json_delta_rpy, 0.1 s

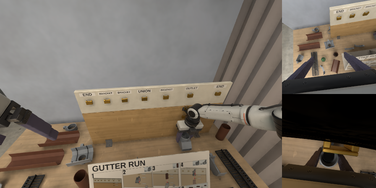R 571 -318 35, 11 0 -99, 0 -100 0, 59. L 387 280 392, 35 0 -94, 0 -100 0, 128. Base. Camera 158 -9 659, 83 -9 -54, -11 -99 0

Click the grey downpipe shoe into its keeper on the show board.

{"right": {"grip": 0.60}}
